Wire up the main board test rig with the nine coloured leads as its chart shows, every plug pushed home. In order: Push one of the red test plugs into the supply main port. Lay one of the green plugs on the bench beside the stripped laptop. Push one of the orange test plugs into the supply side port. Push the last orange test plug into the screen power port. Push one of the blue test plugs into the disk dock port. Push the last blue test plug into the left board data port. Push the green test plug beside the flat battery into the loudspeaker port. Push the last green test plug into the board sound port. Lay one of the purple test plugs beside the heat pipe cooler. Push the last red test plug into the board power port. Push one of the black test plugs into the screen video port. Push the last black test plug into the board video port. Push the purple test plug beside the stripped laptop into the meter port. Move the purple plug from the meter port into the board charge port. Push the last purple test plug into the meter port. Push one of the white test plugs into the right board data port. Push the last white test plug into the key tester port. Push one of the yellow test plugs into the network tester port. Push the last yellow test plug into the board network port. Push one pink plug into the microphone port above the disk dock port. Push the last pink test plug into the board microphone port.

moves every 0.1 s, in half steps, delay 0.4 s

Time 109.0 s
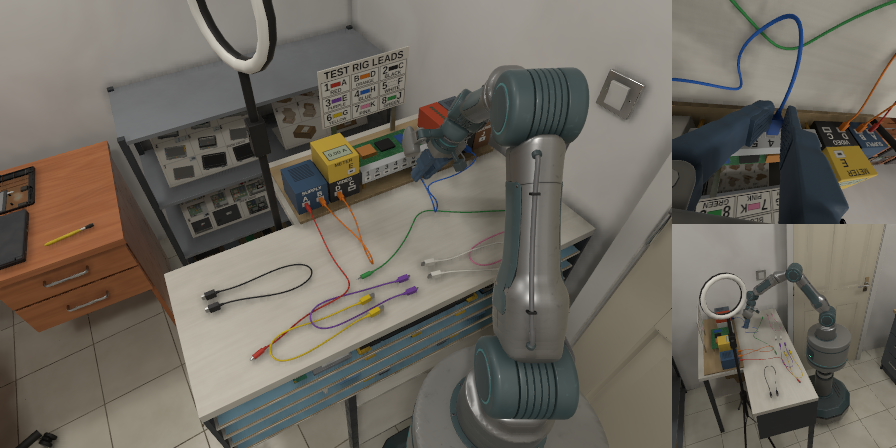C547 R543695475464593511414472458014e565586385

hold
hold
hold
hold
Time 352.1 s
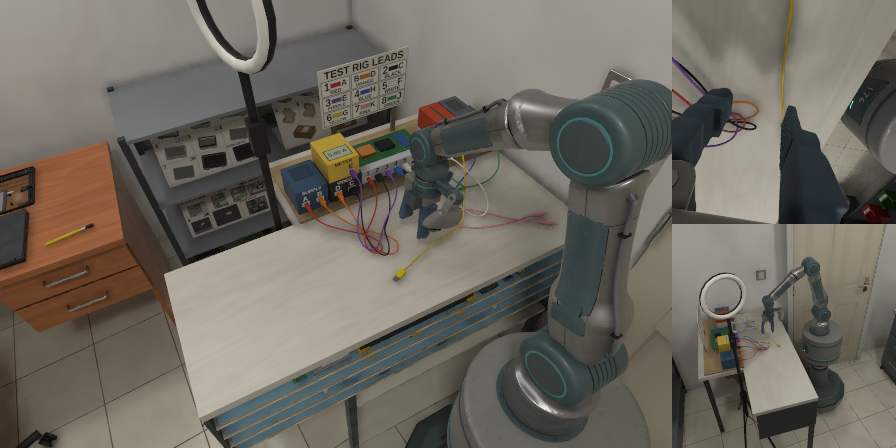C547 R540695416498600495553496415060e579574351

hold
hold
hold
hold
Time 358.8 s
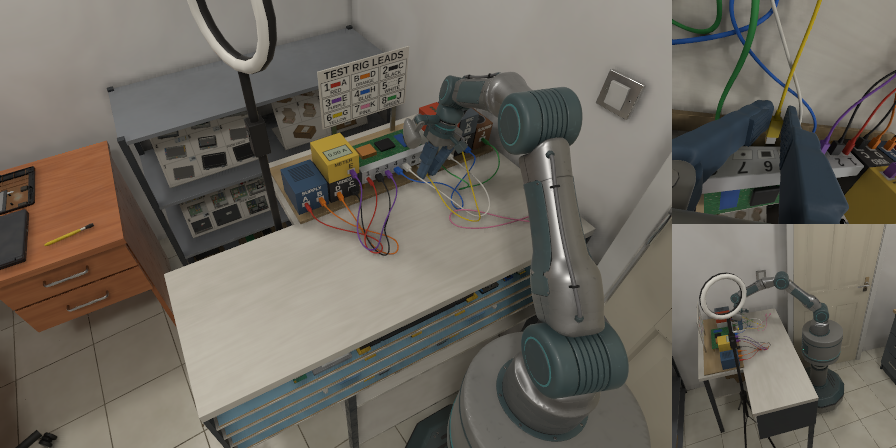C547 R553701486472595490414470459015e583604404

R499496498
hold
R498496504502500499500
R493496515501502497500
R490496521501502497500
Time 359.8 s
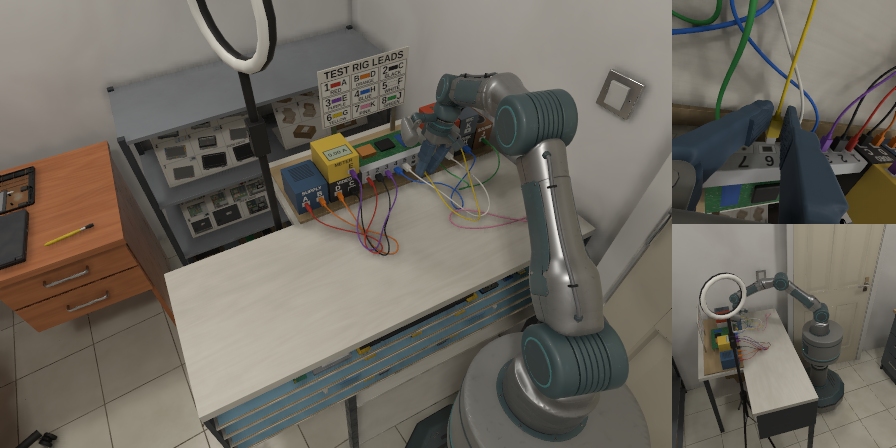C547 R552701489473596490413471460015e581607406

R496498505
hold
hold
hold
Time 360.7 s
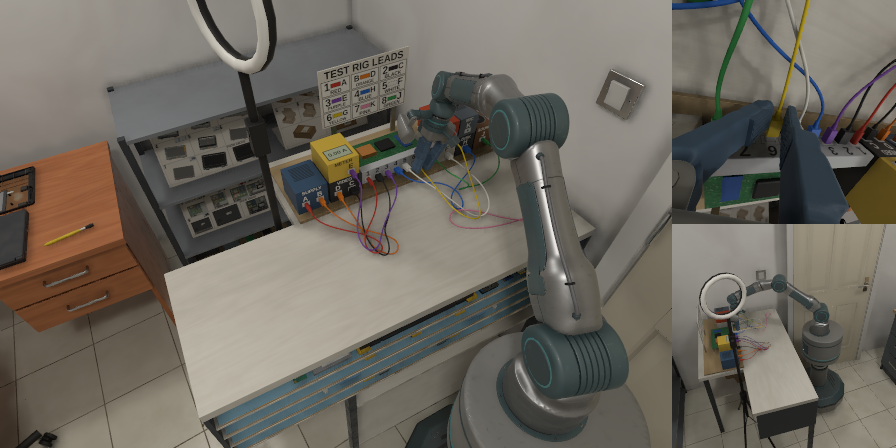C547 R550701492473596490413471460015e581609408

R491496516501500504500
hold
hold
hold
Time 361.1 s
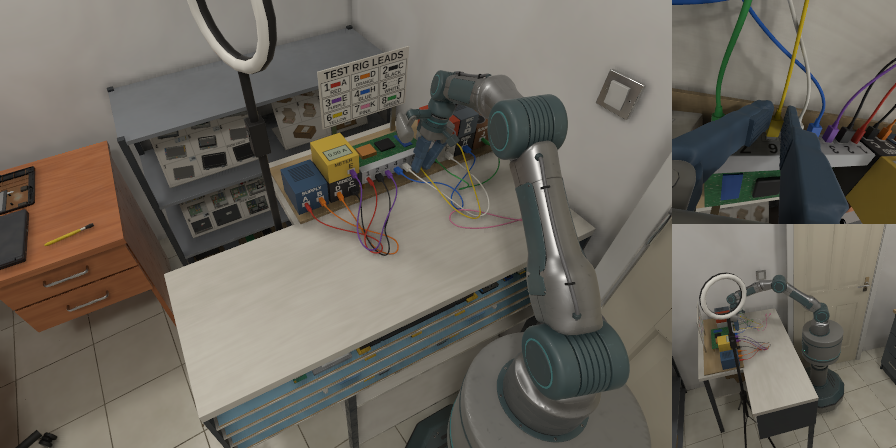C547 R550701492475596491412473460015e580610409

R494498509501500509500
R496498505500500510500
R496498505503500498500
R497498507510500486500
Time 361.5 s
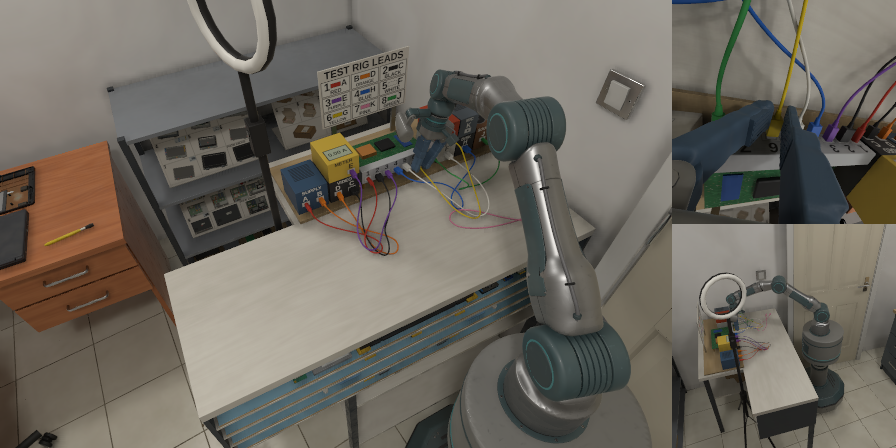C547 R550701493474596489413472460015e580612410

R495498506507500493500
R495496506501500504500
hold
hold
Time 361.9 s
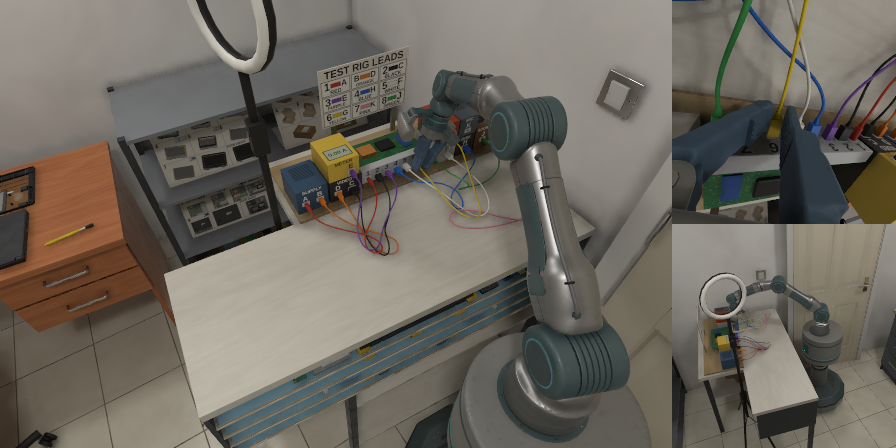C547 R550701493472595489413470460015e580611410

R496498508502502503510
R496498508502500503506
hold
hold
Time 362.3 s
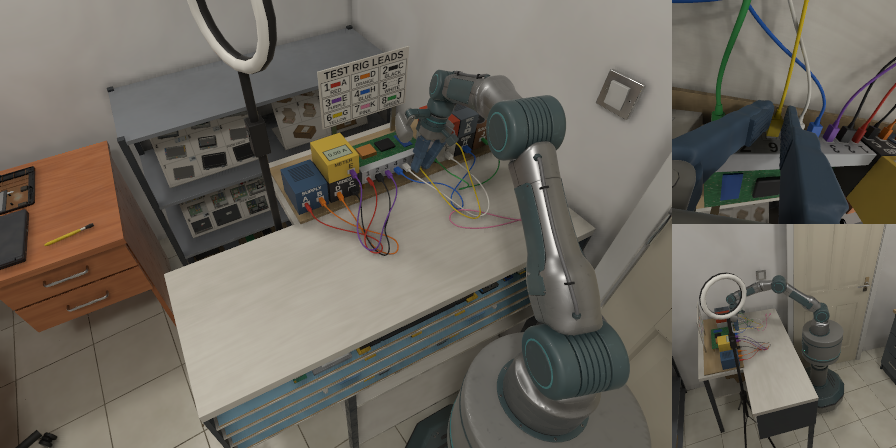C547 R550701493474596490413472460014e580611409

R499496498503502498500
R501500494508502490500
R503502491512500482500
R503504491512500479500
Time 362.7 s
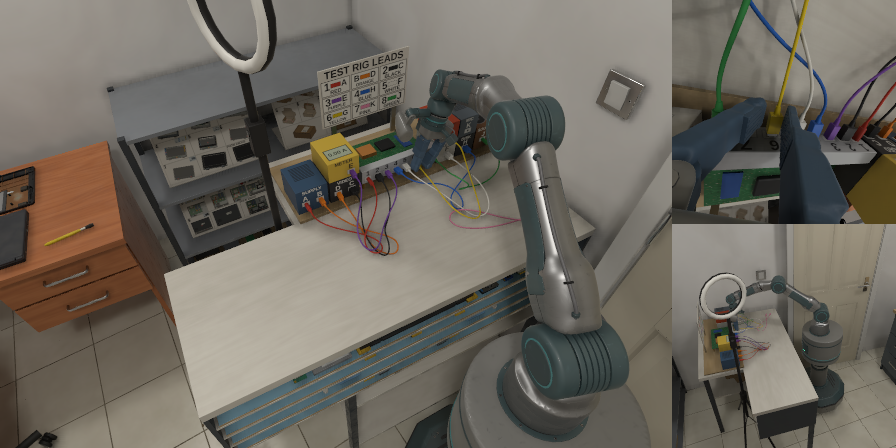C547 R549701494473596490413471459021e580611410

R502506492514500478500
R502506496514498478500
R503504498514498478500
hold
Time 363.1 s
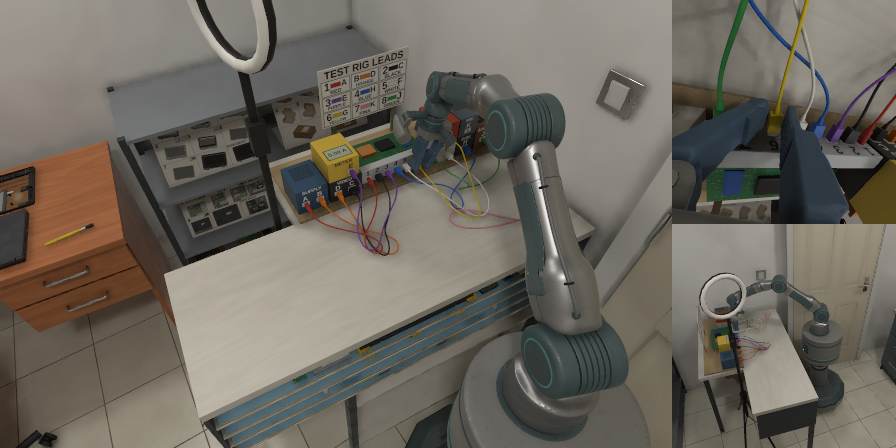C547 R550702493481598496411481458021e578607406

R501498497504500495500
hold
hold
R501498497500500500480
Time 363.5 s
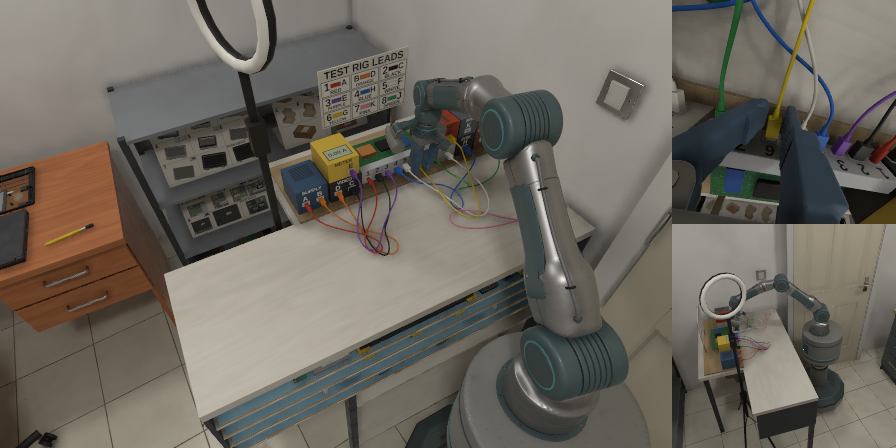C547 R550704493496600506410499457021e574604402

hold
hold
hold
hold
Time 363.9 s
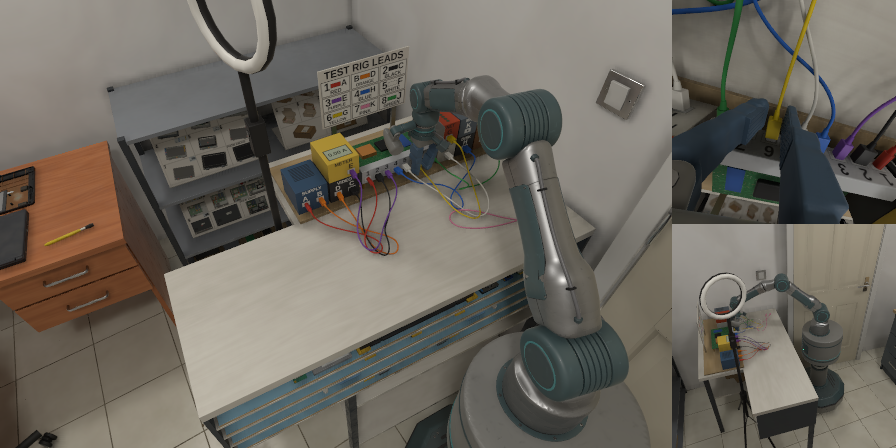C547 R551704493497600506410500457021e574604402

R497496499498500497500
R497496502495500496500
R496498508
R495498511
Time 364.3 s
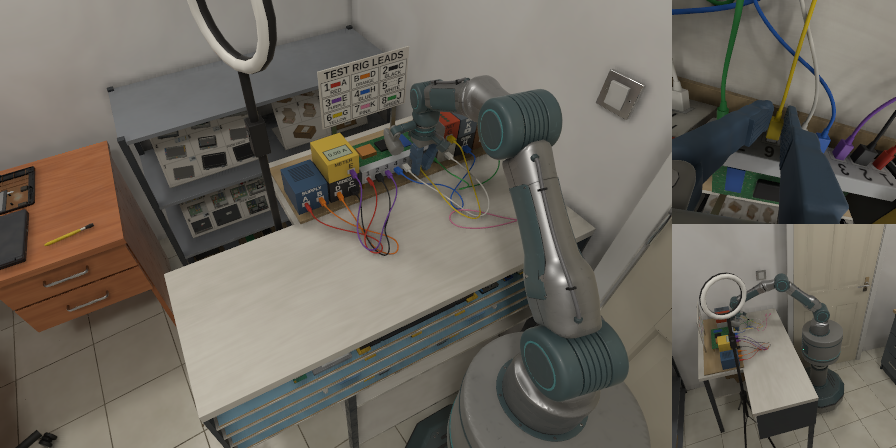C547 R551704493497600506410500457015e574604402

R493498515
R491500516
hold
hold
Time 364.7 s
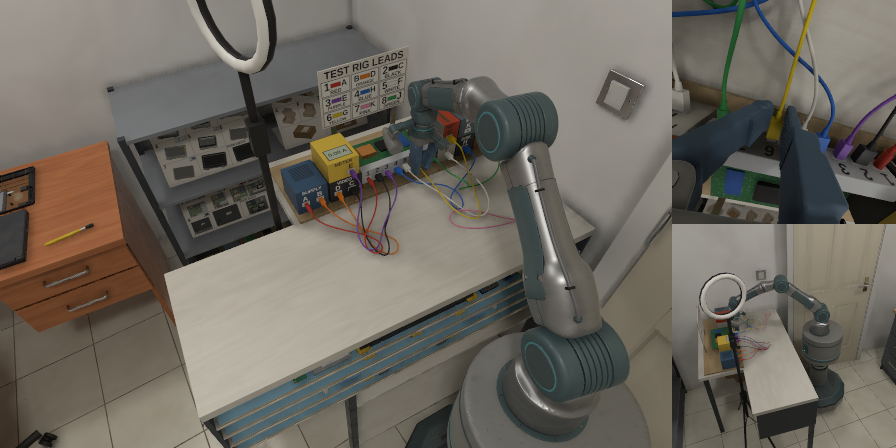C547 R551703493499600503410500457015e573607404

hold
R498498501
R501498497
R501498494
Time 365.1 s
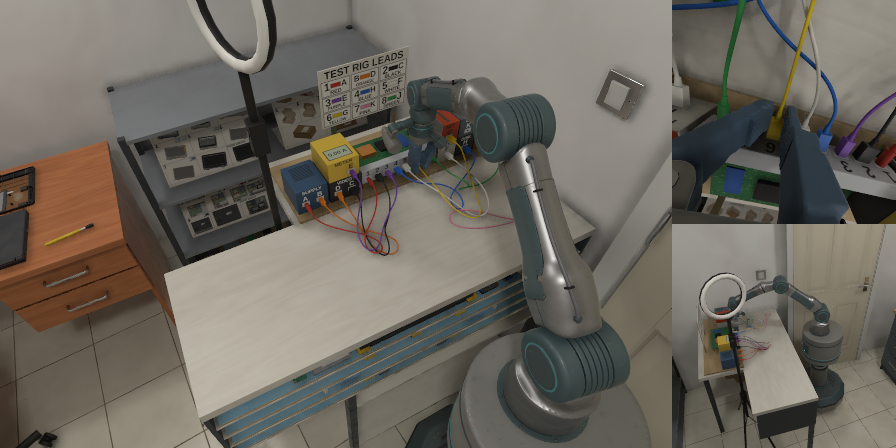C547 R550703494499600503410500457015e573608405

hold
hold
R501498494500500500515
hold
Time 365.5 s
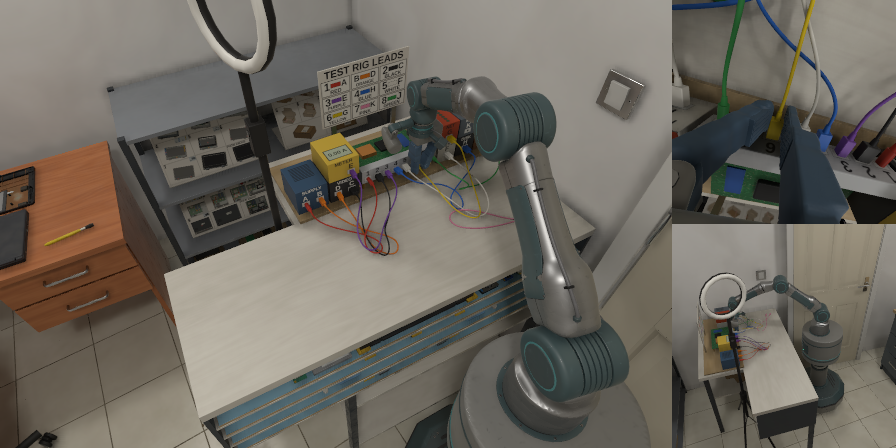C547 R550703494499600504410500457015e573606404

hold
hold
R501494497
R499486498
R497472499
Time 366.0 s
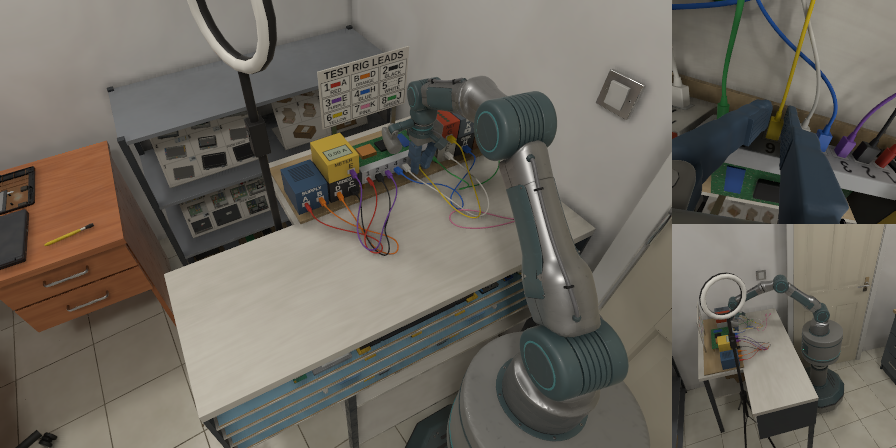C547 R550703494498600504410500457025e573606404

R497456499
R500448493
R516450460
R530462431
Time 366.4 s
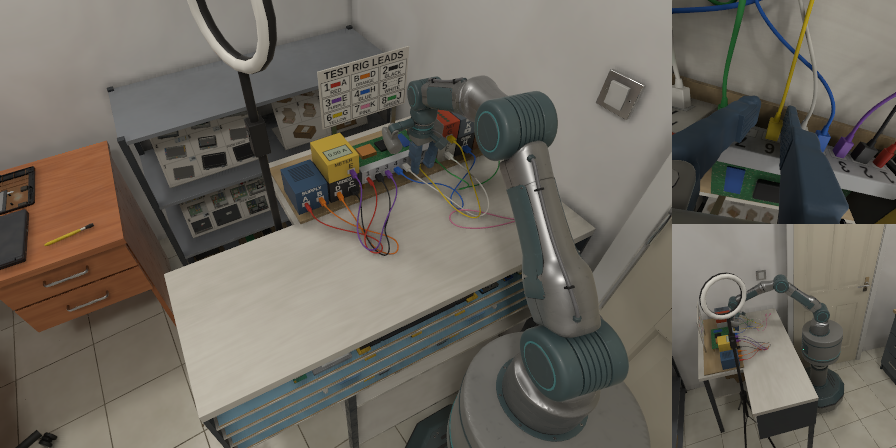C547 R550702493499600503410500457030e573605403

R525476444
hold
R499500498
hold
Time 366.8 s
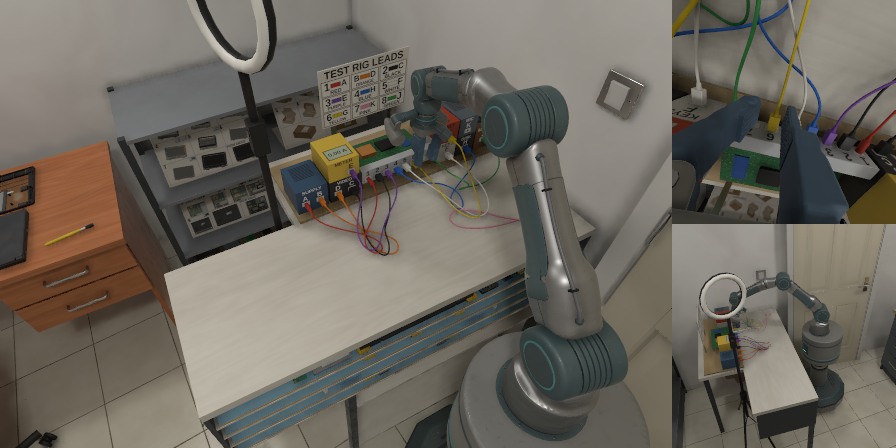C547 R553692486498600504410500457030e576597395

R503494493500504500520
R517486486499520503500
R537478477499540503500
R553468468501556504500
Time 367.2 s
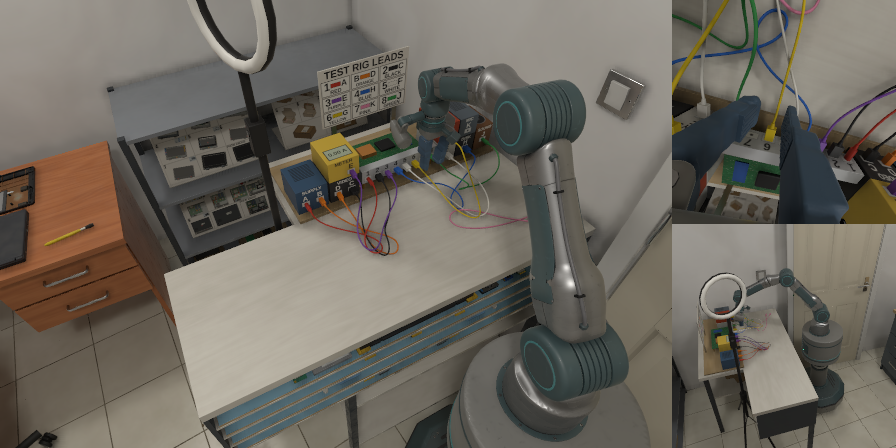C547 R555692484498600504410500457030e577595393

R560466461499564506500
R564464459500568507500
R565466460502568506500
R565464460503568505500
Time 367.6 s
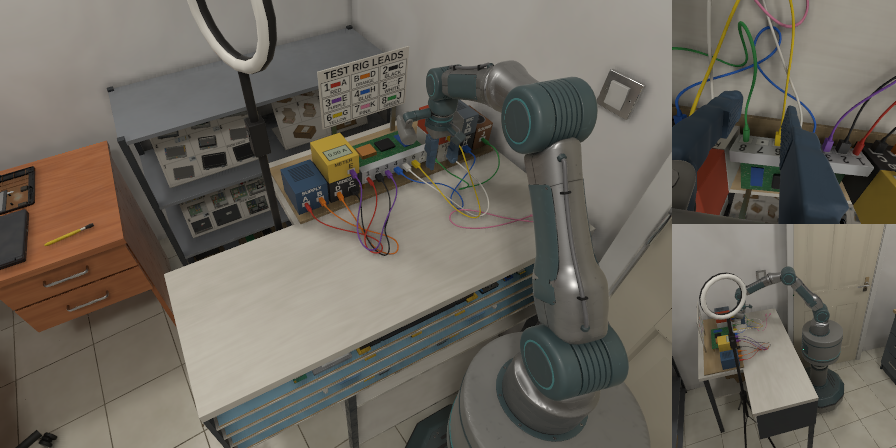C547 R561688480497600504402498482050e580591389

R568466461502568503500
R571468458502568503500
R574470459503568505500
R580472457505568504500
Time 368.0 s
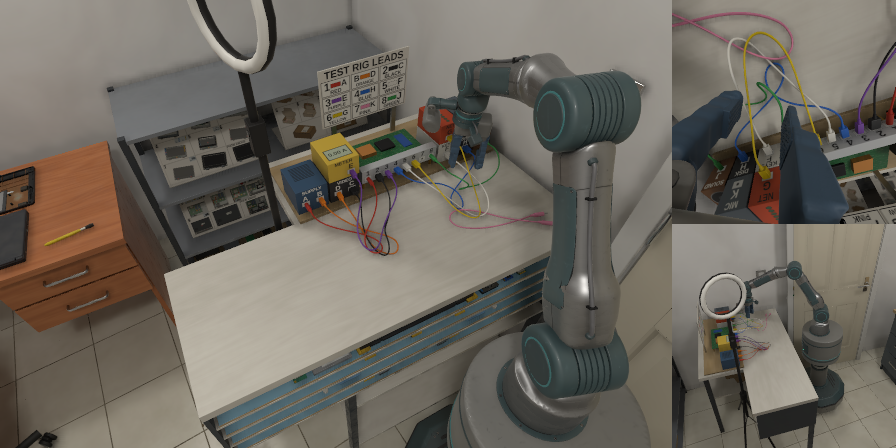C547 R575681472495600507405493531050e587584378

R589478456506568501500
R593492455506568501500
R595508454506568501500
R595526454504568499500
